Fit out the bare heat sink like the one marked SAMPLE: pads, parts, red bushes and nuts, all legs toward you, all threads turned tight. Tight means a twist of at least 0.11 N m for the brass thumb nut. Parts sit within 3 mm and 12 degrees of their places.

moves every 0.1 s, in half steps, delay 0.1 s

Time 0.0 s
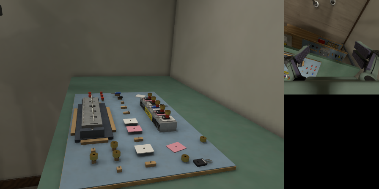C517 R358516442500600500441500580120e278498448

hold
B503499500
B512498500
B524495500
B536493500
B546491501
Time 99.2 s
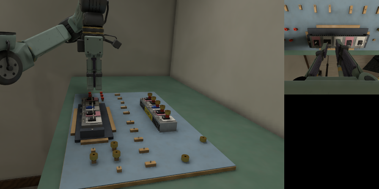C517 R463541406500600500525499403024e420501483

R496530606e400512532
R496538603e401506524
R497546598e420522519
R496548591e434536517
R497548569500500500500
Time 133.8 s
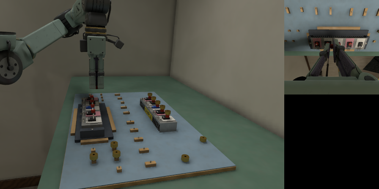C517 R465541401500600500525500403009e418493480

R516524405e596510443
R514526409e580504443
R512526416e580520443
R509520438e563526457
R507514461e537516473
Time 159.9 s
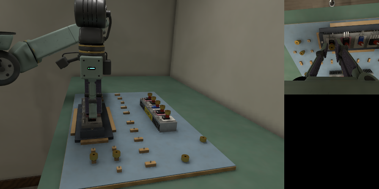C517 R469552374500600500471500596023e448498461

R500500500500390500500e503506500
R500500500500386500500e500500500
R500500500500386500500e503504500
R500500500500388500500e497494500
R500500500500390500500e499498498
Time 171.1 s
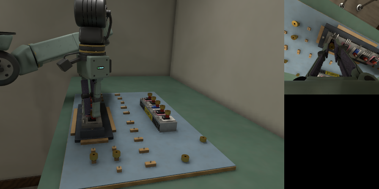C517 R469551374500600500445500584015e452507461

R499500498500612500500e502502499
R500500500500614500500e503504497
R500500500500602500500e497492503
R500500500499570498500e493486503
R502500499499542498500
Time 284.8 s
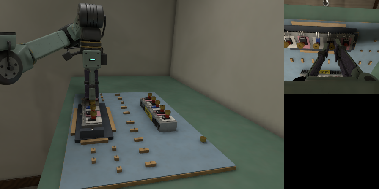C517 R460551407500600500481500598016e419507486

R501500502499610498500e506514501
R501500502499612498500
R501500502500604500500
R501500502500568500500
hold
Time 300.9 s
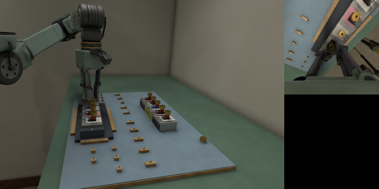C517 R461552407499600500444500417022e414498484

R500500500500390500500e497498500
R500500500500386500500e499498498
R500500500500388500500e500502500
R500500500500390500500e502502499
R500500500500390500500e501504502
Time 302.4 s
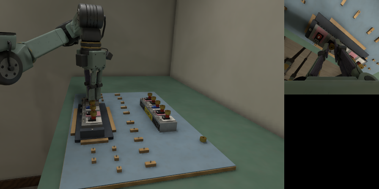C517 R460552407500600501572501431016e418506485

R500500500500612500500e501504502
R500500500500612500500e500500500
R500500500500612500500e503506500
R500500500498610501500e500500500
R500500500498610501500e494490499
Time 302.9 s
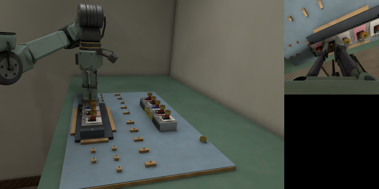C517 R461552407500600501477501403015e419508486

R500500500500610500500e502500499
R500500500500612500500e501504502
R500500500498612501500e501506502
R500500500498612501500e500502500
R500500500498612501500e497496500
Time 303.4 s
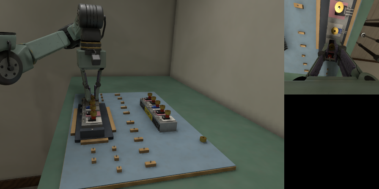C517 R461552407500600500405500469015e419507486

R500500500500612500500e498498501
R500500500500612500500e504504499
R500500500500610500500e500502503
R500500500500610500500e497494500
R500500500500610500500e498500501
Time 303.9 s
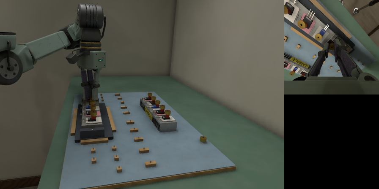C517 R461552407500600500425500566015e419508486

R501500502498614501500e498500501
R501500502498612501500e501506502
R501500502500594500500e498500501
R501500502500566500500e497496500
R501500502500538500500
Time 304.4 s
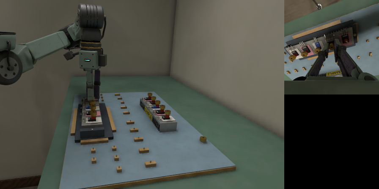C517 R460552407500600500512500599015e419508486

R501500502500522500500
R501500502502512499500
hold
hold
R501500502500500500510
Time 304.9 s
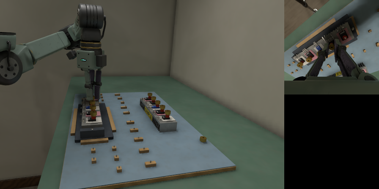C517 R460552407500600500531500595015e419508486

R501500502500500500508
hold
hold
R500496500
R502482499
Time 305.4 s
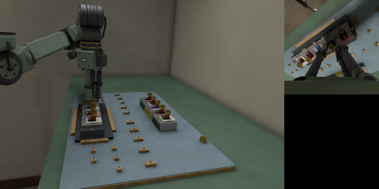C517 R461552407500600500531500595023e419508486

R505464496500496500500
R520450489500482500500
R542444482500466500507
R567462471500448500500
R586484463500432500500
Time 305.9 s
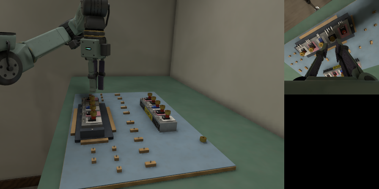C517 R465542405500600500518500598023e422501482

R598496459502422499500e566472449
R600500458502420499500e574488445
R598504456500420497500e577506445
R597504457500422497500e567500443
R597510457500422497500e565504440
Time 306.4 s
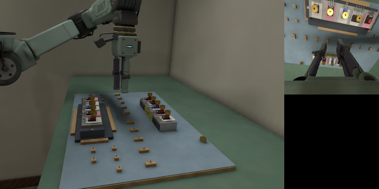C517 R489539394499600501452499588030e439494467

R597516457500422497500e566516439
R598526456500420497500e564518433
R598532459500422497500
R600534458500420497500
R598534459500422497500
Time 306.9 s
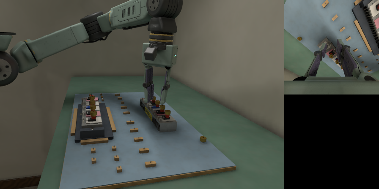C517 R515544382499600500406499534030e456497449

R598536456500420497500
R597538457500422497500
R586538463500432497500
R571538470500444497500
R543536480500464497500
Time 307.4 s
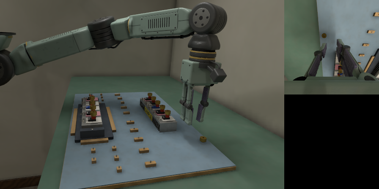C517 R540553371499600500406499467030e468502425

R519530492500484497500
R507524499502494499500
R503516500
hold
R500504500
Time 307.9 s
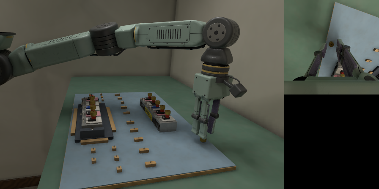C517 R546560369499600501413500451030e471507418

hold
hold
hold
R500508503
R499514506
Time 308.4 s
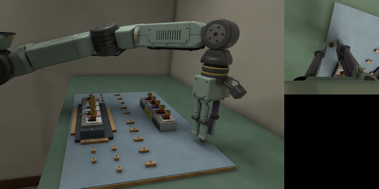C517 R546560369500600500413500451030e471507419

R499516506
R501514502
R500514500
R499512498
R500508500
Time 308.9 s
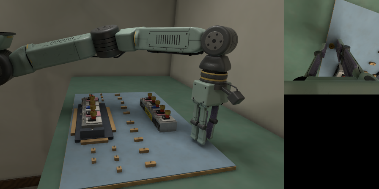C517 R546564369500600501413500451030e471508420

R500504500500500500481
R500502500
hold
hold
hold
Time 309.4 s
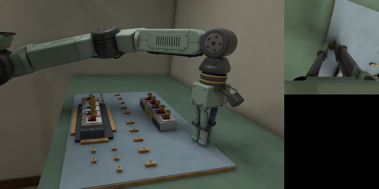C517 R546565369500600501413500451016e471509420

hold
hold
R500494500
R500488500
R500480500
R500476500
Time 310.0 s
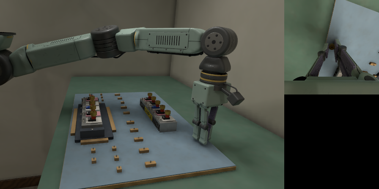C517 R546564369500600501413500451016e471508420

R500472500
R500472500
R500472500
R497474500500498500500
R485474507500488500500
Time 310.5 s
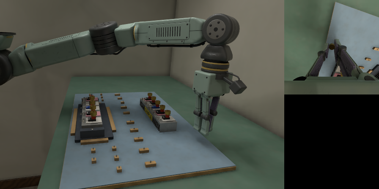C517 R546557369500600500413500451016e471505418

R468474518500474500500
R444472533500456500500
R422472543498442501500
R409472550498432501500e450468600
R405474551500430503500e452488596
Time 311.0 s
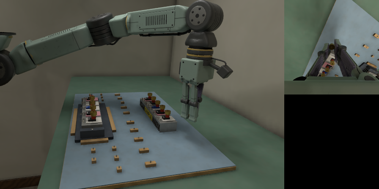C517 R534550375501600500432501427016e464497432

R404474553500426503500e449496593
R404472553500426503500e448504586
R404472553500426503500e439494578
R405474551500428503500e436492570
R405476551500428503500e433494567
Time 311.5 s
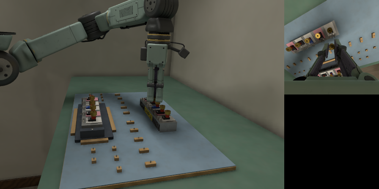C517 R509543390501600500491500400016e450495457

R404482553500426503500e424490565
R404494553500426503500e421498561
R404502553500426503500e420508560
R404512553500428503500e412504556
R404518553500426503500e398492549
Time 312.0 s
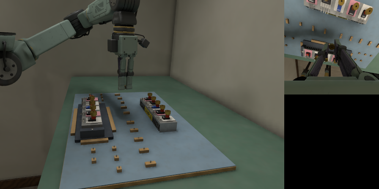C517 R485539404501600500554499416016e430494474

R407522550500428503500e403508545
R409524550500430503500e407526544
R427524541500444503500e421524533
R450522528500462503500
R473516514501478502500
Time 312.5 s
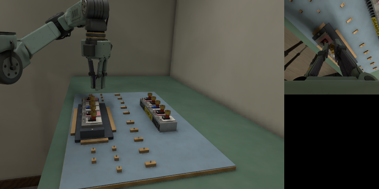C517 R461545417501600500593499463016e405497487

R489510506
R498508501
hold
R503502500
hold
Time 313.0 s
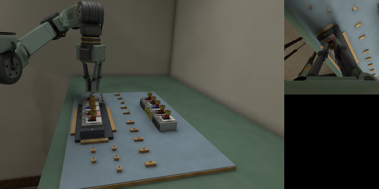C517 R458548419500600501596500472016e400497488

R500500500
hold
hold
hold
R500504500
R499508498
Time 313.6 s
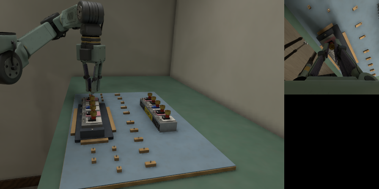C517 R458548419500600500596500472016e400497488

R496510498
R496510498
R499508498
R500506500
R500504500
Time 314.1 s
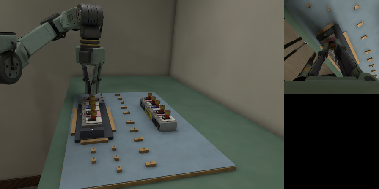C517 R457551419500600500596500472016e400498488

hold
hold
R500502500500544500492
R500502500500586500500e528556516
R500502500498606501500e530558514
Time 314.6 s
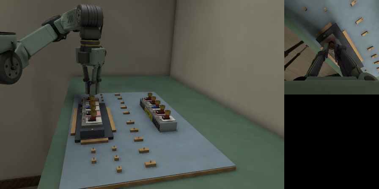C517 R457551418500600501588500452016e401500489

R500502500498606501504e515530506
R500502500500608500500e504508502
R500502500500610500500e500500500
R500502500500608500500e497496500
R500502500500608500500e497496500
